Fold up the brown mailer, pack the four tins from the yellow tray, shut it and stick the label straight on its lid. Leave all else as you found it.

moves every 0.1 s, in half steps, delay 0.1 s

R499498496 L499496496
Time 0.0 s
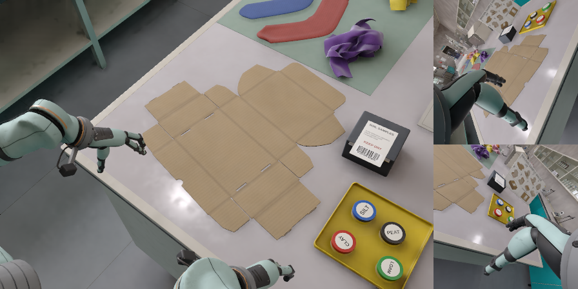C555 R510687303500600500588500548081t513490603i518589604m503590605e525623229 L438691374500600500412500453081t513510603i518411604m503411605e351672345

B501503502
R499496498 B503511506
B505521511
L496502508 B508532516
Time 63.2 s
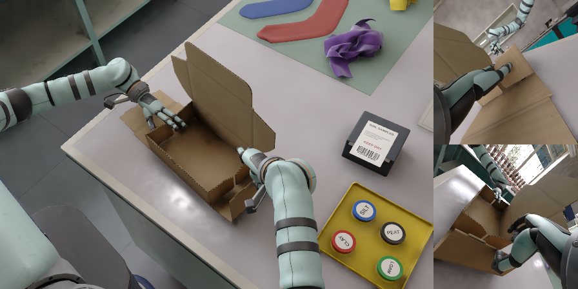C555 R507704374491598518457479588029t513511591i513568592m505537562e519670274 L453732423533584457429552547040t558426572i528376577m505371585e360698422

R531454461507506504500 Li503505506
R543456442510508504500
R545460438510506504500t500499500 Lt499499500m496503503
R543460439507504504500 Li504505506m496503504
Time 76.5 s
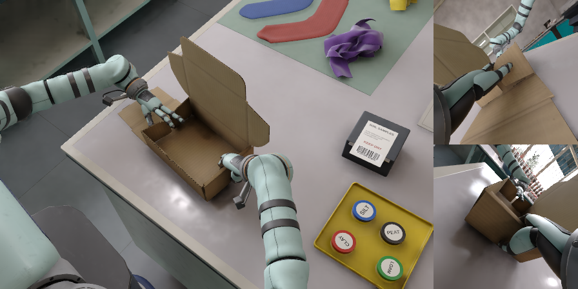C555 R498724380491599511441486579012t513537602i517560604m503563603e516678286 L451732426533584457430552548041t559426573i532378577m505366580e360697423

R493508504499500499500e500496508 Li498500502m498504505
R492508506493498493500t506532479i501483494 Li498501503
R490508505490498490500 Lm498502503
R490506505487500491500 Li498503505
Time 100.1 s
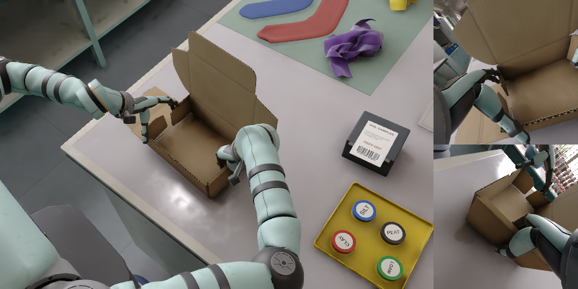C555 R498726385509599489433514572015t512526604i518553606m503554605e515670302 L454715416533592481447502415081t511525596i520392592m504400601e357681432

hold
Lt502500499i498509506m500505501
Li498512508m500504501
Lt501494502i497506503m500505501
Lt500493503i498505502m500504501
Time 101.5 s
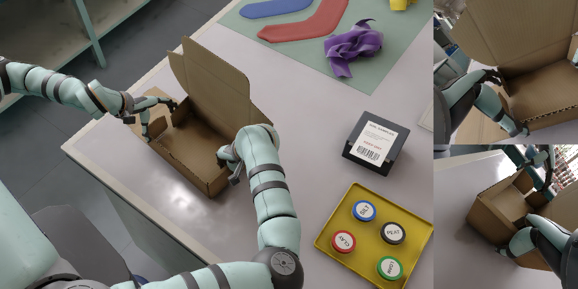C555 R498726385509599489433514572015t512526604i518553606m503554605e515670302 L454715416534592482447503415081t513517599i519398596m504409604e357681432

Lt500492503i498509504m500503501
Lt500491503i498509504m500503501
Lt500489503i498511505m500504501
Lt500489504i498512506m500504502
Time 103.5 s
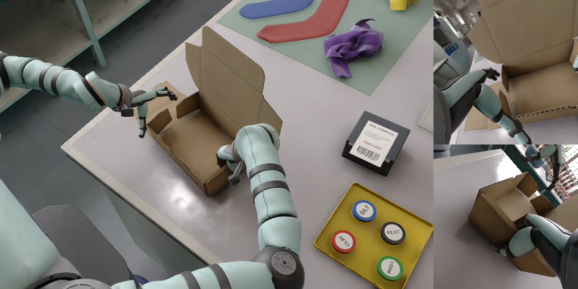C555 R498726385509599489433514573016t513525604i518554605m503553605e515670302 L453710418533593481447501415081t512530590i518391590m503391592e357678433

R504496501501506499500 L512498514500508500500
R504496501501506499500 L510498512500508500500
R506496500500506500500 L510500512501510499500
R506496500500506500500m501500500 L510502510501508499500
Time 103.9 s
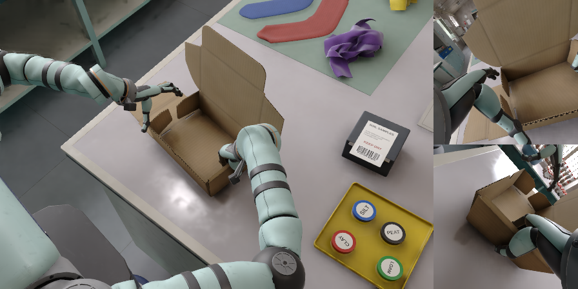C555 R499726385509599489436514576016t513525604i518554605m503554605e515670302 L456710421531593478441501419081t513531589i518390590m503390591e357676434

L504512504500504500500
L500522500
R499498499 L499518499
L500508497
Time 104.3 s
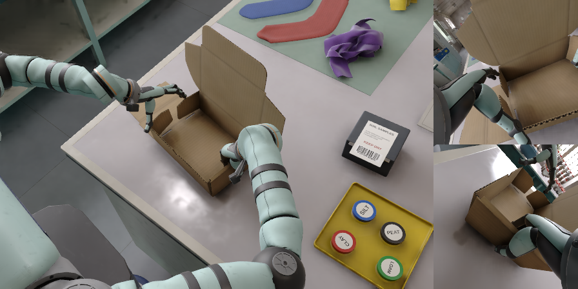C555 R500726386508599489438514577016t513525604i518553605m504554605e515670302 L457714422531592477439501421081t513531588i518390590m503390591e357678433

L500504497
L499504499499500501500
L499502499
hold
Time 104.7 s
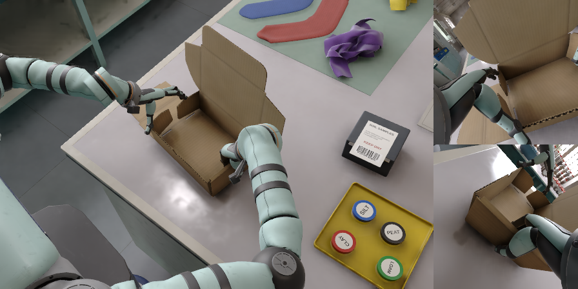C555 R500726386508599489438514577016t513525604i518553605m504554605e515670302 L457715422530593477439501421081t512531588i519389589m503390591e357679433

hold
L500500497t489495505i501507507m500506508
hold
Lt489493505m500507508
Lt488491503m500506506
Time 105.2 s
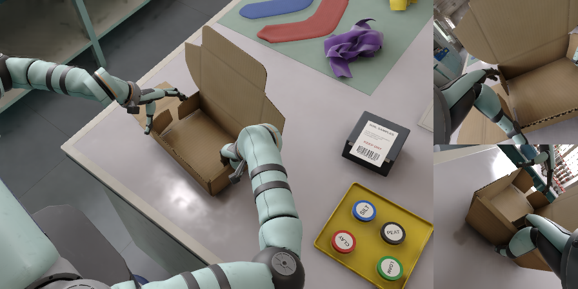C555 R500726386508599489438514577016t513525604i518553605m504554605e515670302 L457715422531592478439501421081t506528592i521390591m503393597e357679433

Lt488491502
Lm500502503
Lt495492503
Lt499492505
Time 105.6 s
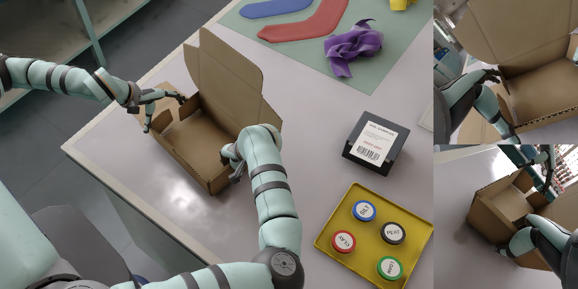C555 R500726386508599489438514577016t513525604i518554605m504554605e515670302 L457715422531592477439501421081t496524593i521392593m503399603e357679433

hold
hold
hold
Rt500505499i500497499m500498499
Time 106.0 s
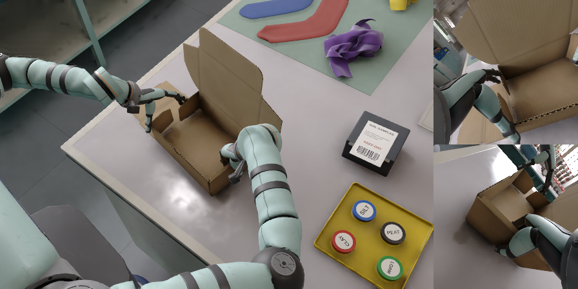C555 R500726386509599489438514577016t513525604i518554605m504554605e515670302 L457715422530593477439501421081t497518597i521392593m503399603e357679433

Rt502517494i499488496m500493497
Rt504530486i499480491m500489495
Rt505536479i499475488m500486494
R499496499i499480490m500491496
Rt505533480m500491496
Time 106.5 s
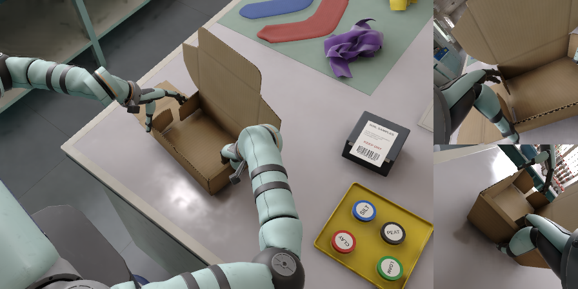C555 R500726385508599489438514577004t513532603i518547603m504548603e515670302 L457715422530593477439500421081t496518597i521392593m503399603e357679433

Ri499479489
hold
R500498500
hold
R500496497
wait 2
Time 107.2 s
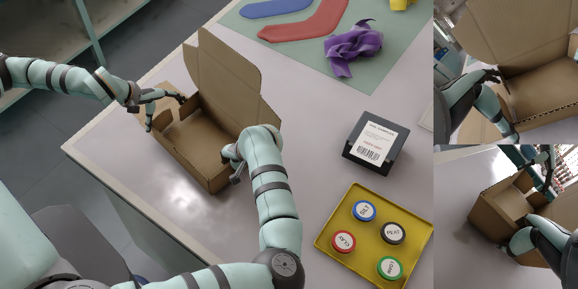C555 R500726385508599489438514577004t513532603i518548604m503549603e515670302 L457715422530593477439500421081t496518597i521392593m503399603e357679433

L499498499t501504498i497507504m500504501
Rt505532480m501489495 L494474503t517494505i497513508m500518502
L492448503503504500500i497518511m500522502
L501448493508520500500i499515508m500517501
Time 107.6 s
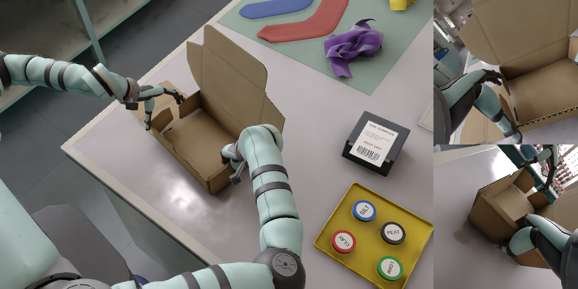C555 R500726385508599489438514577004t513532603i518548604m504549603e515670301 L456711423530593477438501421081t505517599i518401599m504410605e356677434

L512462481514536500500t504504499i500514505m500511500
R499498499 L518472478517542499500t501508496i500512502m500511500
L518476478517544499500i500510501m500512500
L518476478516544498500i500511500m500512500
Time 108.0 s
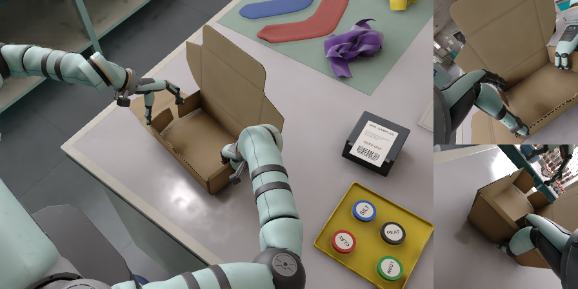C555 R500726385508599489438514577004t513532603i518548604m504549603e515670301 L459704419524595480420508441081t513519600i518419606m504428606e358672435

L516478477514544497500i500511500m500512500
L516482471514546497500t500501499i500510500m500506500
L515486470513546495500t500503498i500510500m500504500
L516488468512544493500t500500499i500505500
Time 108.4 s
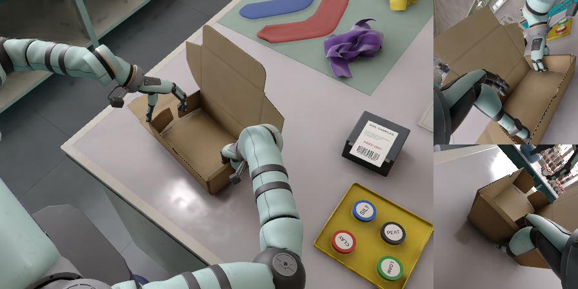C555 R500726385508599489438514577004t513532603i518548604m504549603e515670301 L463700414520597484405515474073t513521598i518432606m504440606e361669436

L516490466512544493500t500484506i500508499m500507498
L514492464510546493500t500498501i500503499m500501499
L514494464510546493500t500496503i500504500m500499500
L516494463510546493500t500495503
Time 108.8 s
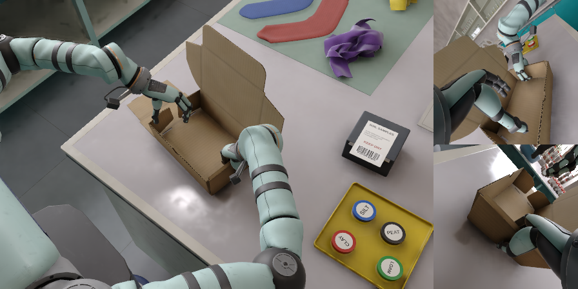C555 R500726385508599489438514577004t513532603i518548604m504549603e515670301 L467699407520597485403521509061t513515600i518440605m504444605e364668437

L516494463510546493500
L520498461510542493500t500492503
L524502457508536494500t500490502
Rt505532481i498480490m500489494 L532508448507528496500t500491501
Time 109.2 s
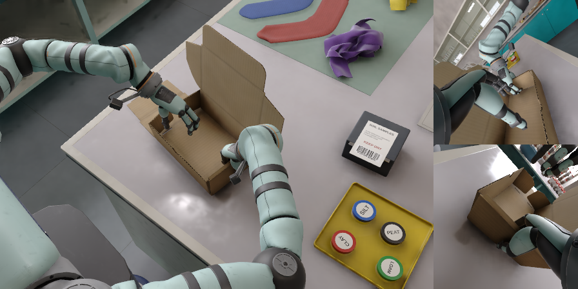C555 R500726385508599489438514577004t513532603i518548604m504549603e515670301 L471698398520597486413524542054t512508604i518441605m504442605e372670436

L541516442506520497500t500493500
L550524435501512499500t500491500
L552528433t500489500
L533518456t500488500
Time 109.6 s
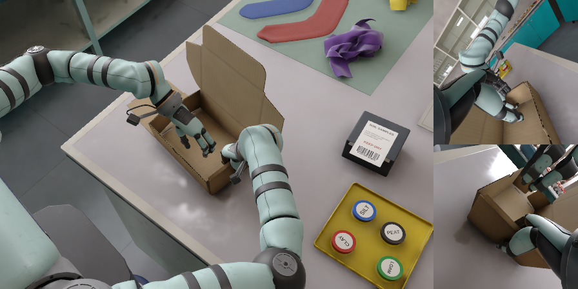C555 R500726385508599489438514577004t513532603i518548604m504549603e515670301 L481703385519597485420524555043t513497605i518441605m504442605e385674431

L509504484501498499500t500488500
Lt500493500i500502500m500501500
Lt501481496i499513496m500506498
Lt500498500i500499500m500499500
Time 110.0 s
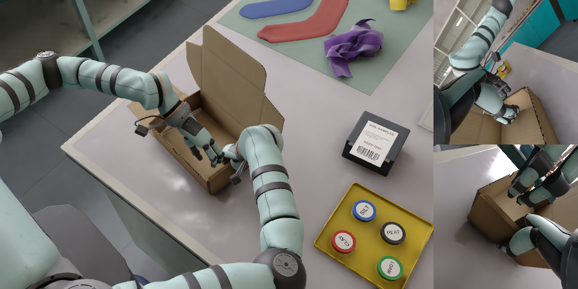C555 R500726385508599489438514577004t513532603i518548604m504548603e515670301 L484705382520597486420524554029t513484605i518443605m504442605e391676429

Lt500499500
L500500497m500497501
L503506494i500498500
L505510491
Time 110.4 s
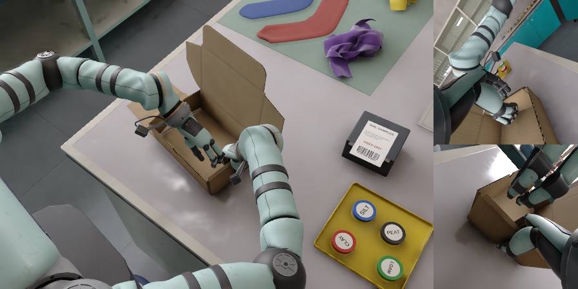C555 R500726385508599489438514577004t513532603i518548604m504548603e515670301 L485706381520597486419524554026t513480604i518441605m504441605e391676429

Rm500488493 L507510490
L505510491
L500510494
L497510497
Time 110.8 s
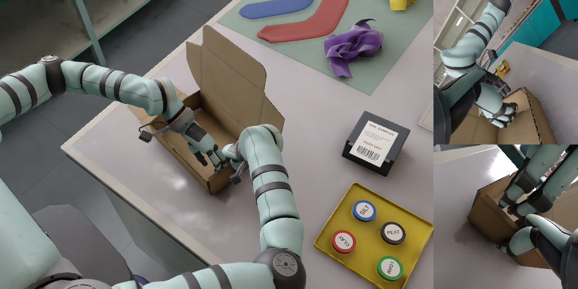C555 R500726385508599489438514577004t513532603i518547604m502548603e515670301 L486709380520597486419524554026t513480604i518442605m504442605e392678427

R499498499 L499508499
R499500499 L497508500
R499500499 L497510500500502500500
R499502499 L497512500
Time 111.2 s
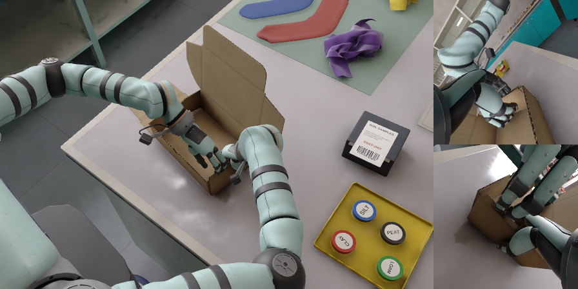C555 R500726385508599489438514577004t513532603i518547604m502548603e515670301 L486710380520597486420525554026t513480604i518442605m504441605e392679427

R499504499 L499516501m500500501
R499506499 L499518501
L497520500m500500502
R499506499 L499522501m500501503
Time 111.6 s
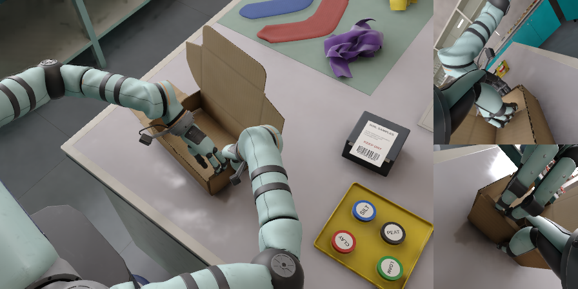C555 R500726385508599489438513577004t513532603i518547604m502548603e515671302 L486711380522597486420526555026t513480604i518442605m503441603e392680426

R499508499t505532481m503487493 L497524503
Lm500501504
L499524501
Rm496489494 Lm500502504
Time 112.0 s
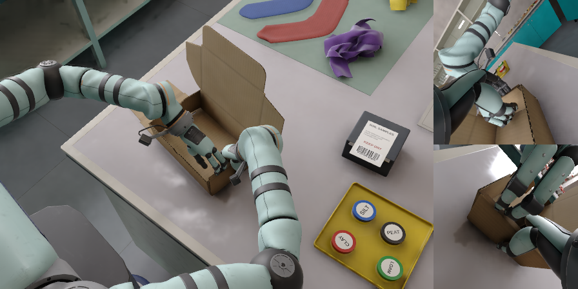C555 R500726385509599490438513577004t513532603i518547604m508548603e515671302 L486711380522596485421527555027t513480604i518441605m503440603e391680426

hold
Li500501501m500502505
Rm500488493
hold
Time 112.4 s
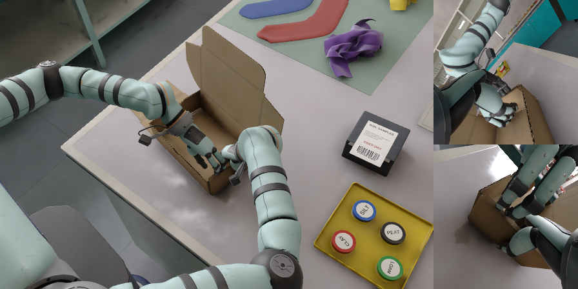C555 R500726385509599489438514577004t512532603i518547604m504548603e515671302 L486711380523596485421527555026t513480604i518441606m503441604e391681426

hold
Li500500499
hold
L496526504m501501504
L495526506i500499500
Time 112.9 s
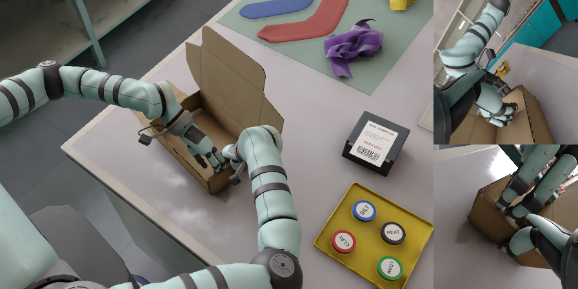C555 R500726385509599489438514577004t513532603i518547604m507548603e515671302 L486711380523596485421527555026t513480604i518442605m503441605e391681426

L495528506
L495528506
L495528506
L496528507m500505501
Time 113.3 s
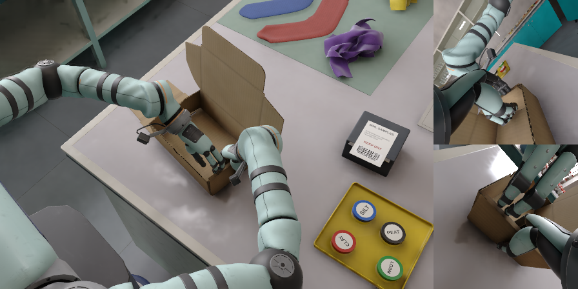C555 R500726385509599489438514577004t513532603i518547604m507548603e515671302 L485710381523596485421528555028t513480604i518441605m504437607e390680427

Rt506532481 Lm499507500
Lm499509499
Lm499511499
Lm499512499
R499506499499500501500t504522489i498487494m498491495 Lm499513498
R499502499503504503500t501506498i500497499m499498499 Lm499514498
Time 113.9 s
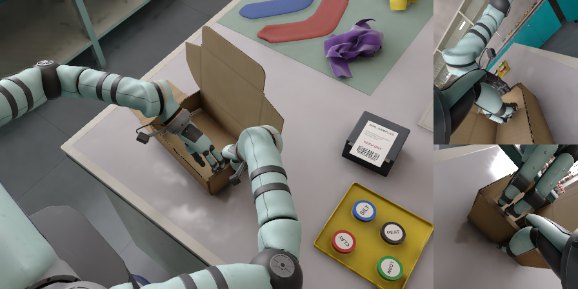C555 R500726385509599489438514577004t513532603i518547604m507548603e515671302 L485711381523596485421528555029t513480604i517442605m504436607e389681427

R499498499504508504500t500499500i501501500m500501500 Lm499515498
R497494500506510505500t500499500m501501500 Lm499515498
R497492503507508507500t501498500i500501500m501501500 Lm499516498
R497490503510504507500t501498500i500502500m501502500 L499524504i501498501m499517497
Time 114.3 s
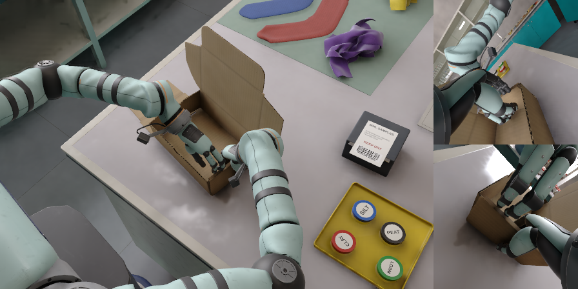C555 R500726385505600492442510581008t512529603i518549604m507550603e516671300 L485711381523596484421528555028t513480604i517443605m504437606e390681427

R497488503510502507500t501492500i500508500m500507500 L499526504i501497501
R497490503510500507500t501485500i500514500m500513501 Lm500518496
R499490504510500507500t500481501i500518501m498518502 Li501495501
R499490504509500505500t500485501i499515501m498516502 L499526504i501494501m501518496
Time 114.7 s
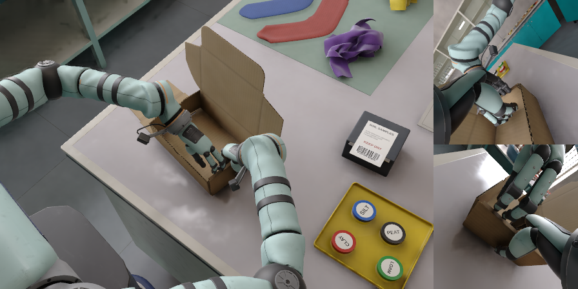C555 R499724386500600500443500582023t513521604i518556604m507557604e516673296 L485711381523596485421527555026t513480604i518444605m503438606e390681427

R497490503509500505500m497509501 Li500497500m501500500
Rt500497500m498503500 Li500499500m500490502
R494496495501500501500 Li499501500m500488502
Ri500501500 Lm500493501
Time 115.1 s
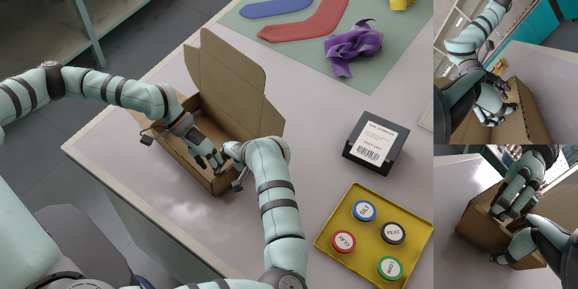C555 R499722387496600505443494582052t513507605i518571605m504572606e516674294 L485715382520597486420525555023t513480604i518440606m503449604e390681426

Li500502500
Lm500499501
Lm500499501
R497498500 L499500499m500499501
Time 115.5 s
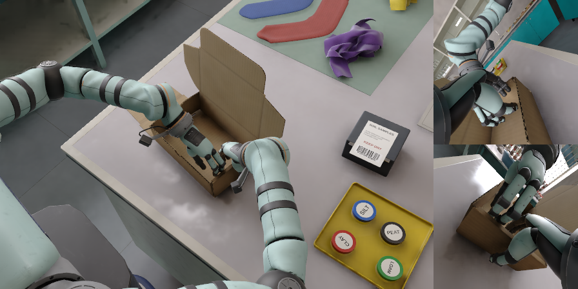C555 R499722387496600505443493582053t513507604i518572605m504572605e516674294 L485714381520597486420524555025t513480604i518441606m503442605e390681426

R496498502 L499500499m500499500
hold
hold
L499492499m500498500
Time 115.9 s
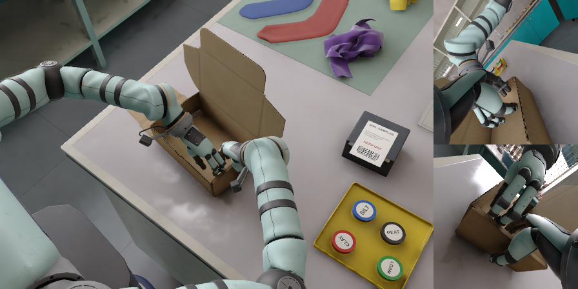C555 R499722387496600505443493582053t513507604i518572605m504572605e516674294 L485715381520597486420524555026t513480604i518442606m503442605e390681426

L500486497
L500482497m500499500
R499498499 L500482497m500501500
L499480499
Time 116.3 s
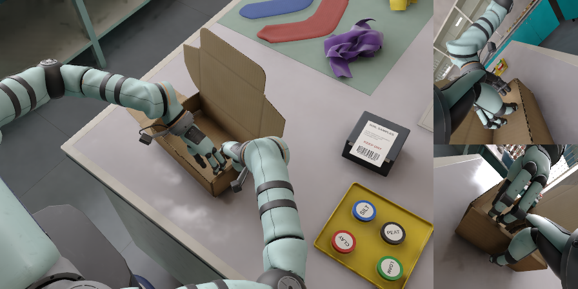C555 R499723387496600505443493582053t513507604i518572605m504572605e516674294 L485712381520597486420524555026t513480604i518442606m503440605e391680427

L496478499
L492472503
L489466509
L493476507
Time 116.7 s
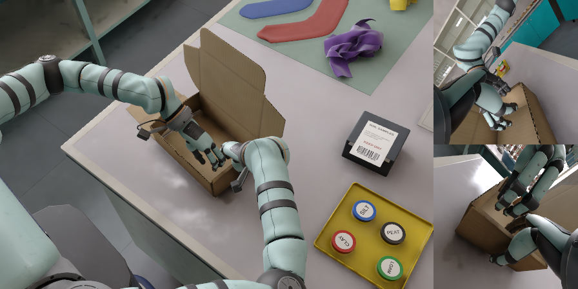C555 R499723387496600505443493582053t513507604i518572605m504572605e516674294 L485708382520597486420524555026t513480604i518442606m503441605e391677428

hold
hold
hold
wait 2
L496496499
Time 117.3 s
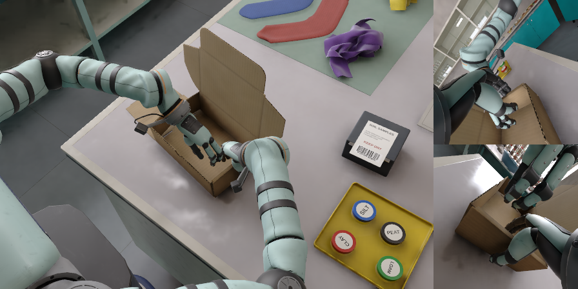C555 R499723387496600505443493582053t513507604i518572605m504572605e516674294 L484705383520597486420524555026t513480604i518442606m503441605e390675429

hold
L497498497
hold
hold
R499506499499500499500 L478476532500496500500t500503500i500497500m500497500
